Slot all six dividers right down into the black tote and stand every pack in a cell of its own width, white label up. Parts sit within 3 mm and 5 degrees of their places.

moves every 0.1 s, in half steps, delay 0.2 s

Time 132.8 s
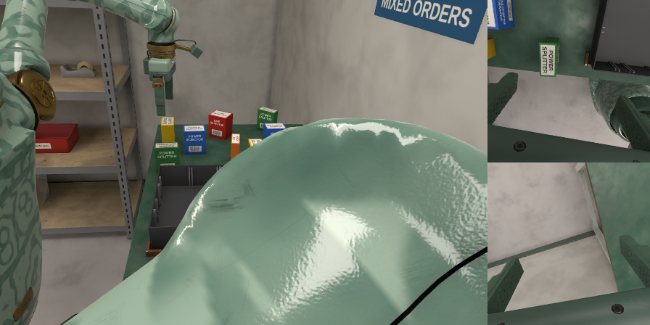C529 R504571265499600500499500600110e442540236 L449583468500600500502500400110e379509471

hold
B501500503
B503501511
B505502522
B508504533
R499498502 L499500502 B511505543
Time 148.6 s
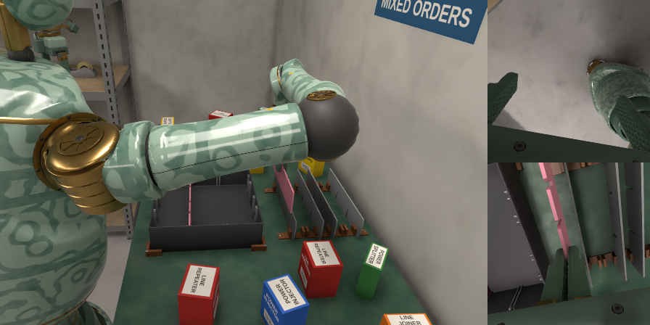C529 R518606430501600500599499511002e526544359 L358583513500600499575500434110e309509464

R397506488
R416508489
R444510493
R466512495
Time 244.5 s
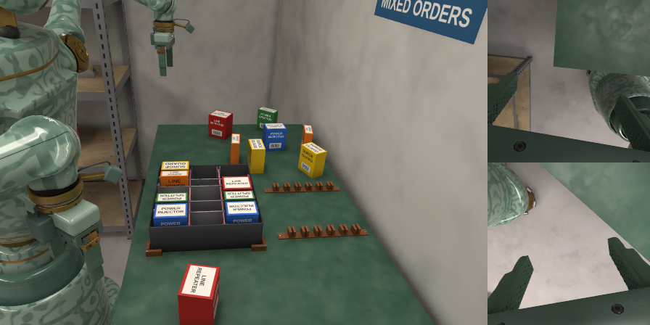C529 R429609350500600500583500444086e375559302 L441583551500600500494500400110e372509559

B511515422
B510514426
B510513430
B509512436
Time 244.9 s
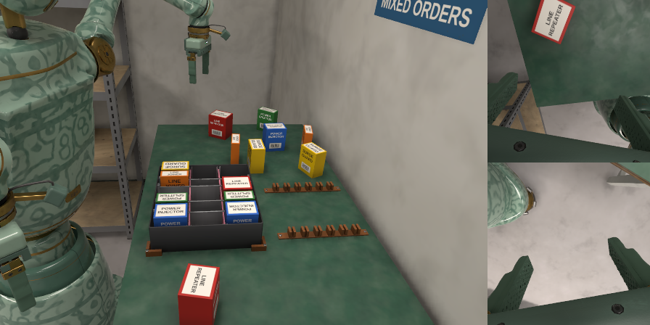C529 R410609339500600500568500426086e347559305 L470583532500600500470500404110e404509556

B508512440
B507510447
B506509454
B505508462
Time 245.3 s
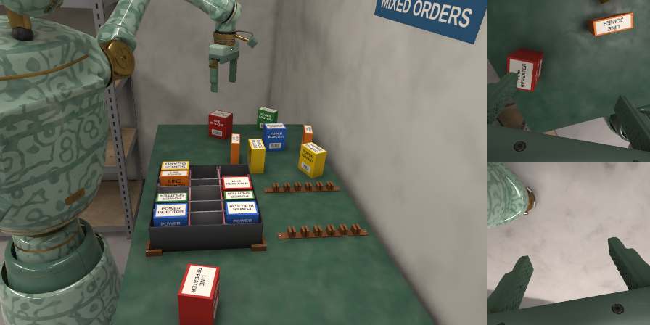C529 R395609335500600500553500415086e326559313 L488583513499600500454500411110e428509549

B504506469
B503504477
B502503486
B501502494
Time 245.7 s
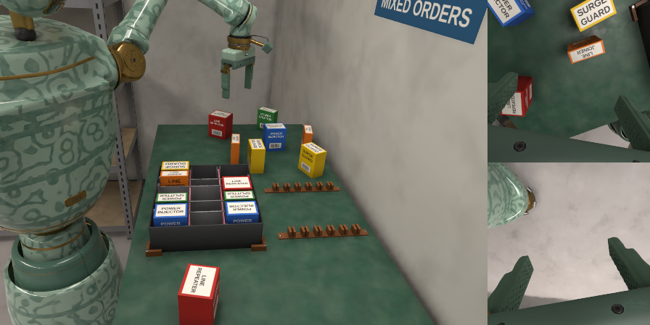C529 R387609333500600500545500411086e316559318 L496583502499600500445500416110e440509543

hold
hold
hold
hold
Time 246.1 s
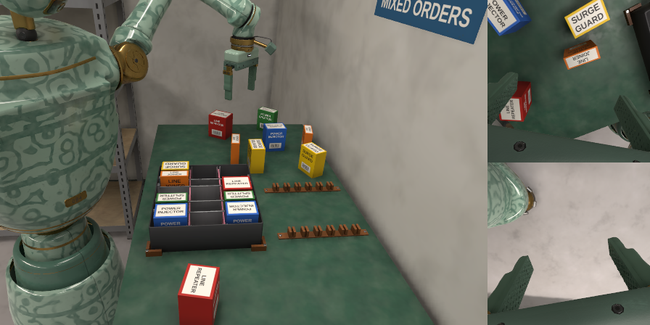C529 R386609333500600500544500410086e315559319 L497583501500600500444500417110e442509543

hold
R519500505500504500500 L515500506500496500500e513512506
R543500510500508500500 L536500512500490500495e528524510
R578500517500512500500 L569502521500484500500e546524498
R606498523500516500503 L593500530500478500497
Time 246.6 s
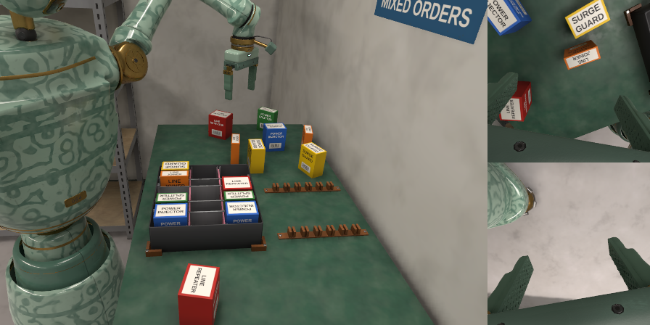C529 R388609334500600500542500409086e320558316 L499583502500600500446500416109e444511544

R620500525500520500500 L605500533500474500500
R624500526500522500500 L611500535500472500496
R625498528501520498500 L612502537501472498500e577536467
R627498529501520498500 L614506538501472498496e579552470
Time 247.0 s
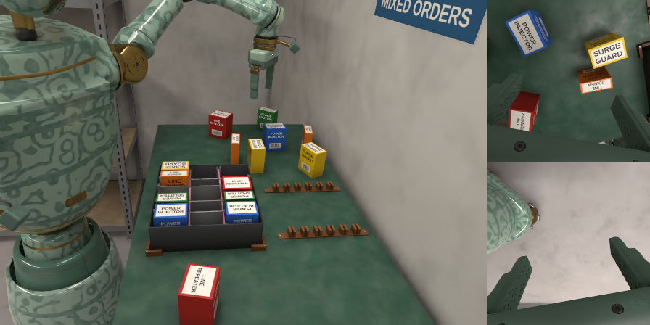C529 R411610338499600500530500405089e349557310 L520583507499600500461499408098e458515538

R626500526501522498500 L608522536501472498500e581566468
R626500526499522498500 L603540534501474498500e579574462
R624500526499520498500 L585566530501478498500e569576461
R626498526501520498503 L566584522501482498500e556574463
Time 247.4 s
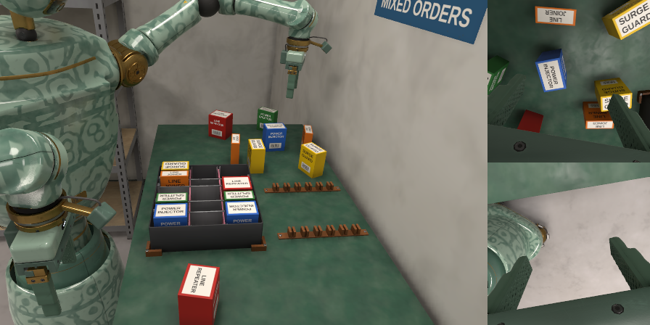C529 R438610344498600500515501401089e376557315 L544587515498600500481500402094e476528530

R626498526501520498500 L542586514501490498500e534568480
R622500525499520498500 L521576508501496498500e521552493
R608502521499518498500 L507554504
R588504518499516498500 L502530501
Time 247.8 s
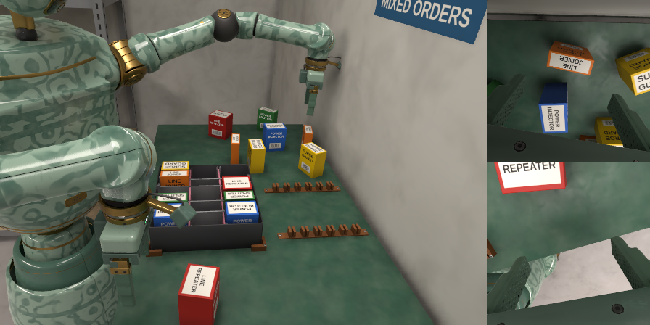C529 R465610350498600500500500400092e400557328 L556604519498600500492500400094e485542525

R561506511499512498500 L500512500501498498500
R536506506
R515502500501502498500
R504500499 L499498498
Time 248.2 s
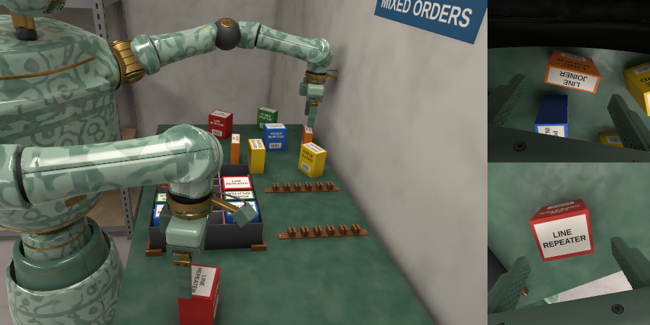C529 R482611354498600500489500401092e412557340 L557610520499600500493500400094e485544525

hold
hold
L500510500
L501524498500502500500
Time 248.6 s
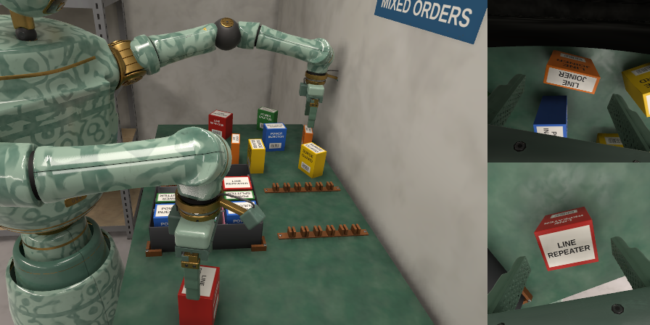C529 R483612354499600500489500401092e413557341 L557610519499600500493500400094e485544525

L501538496
L502544494
L501536498
L500522500
